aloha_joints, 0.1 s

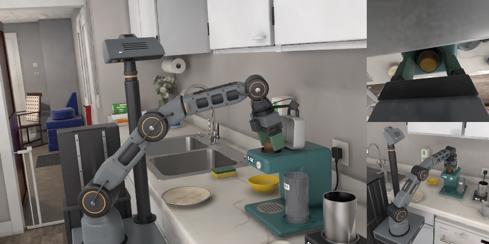R joints -67 35 44 6 87 -23, 270 539 240, 0 25 -97, 100 0 0, 66. Torso joints 500. Camera 1369 -76 550, -94 28 -18, 30 95 -7
[-1.168, 0.617, 0.764, 0.099, 1.525, -0.395, 0.70, 0.500]

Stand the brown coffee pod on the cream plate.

[-1.168, 0.618, 0.764, 0.099, 1.524, -0.395, 0.43, 0.500]
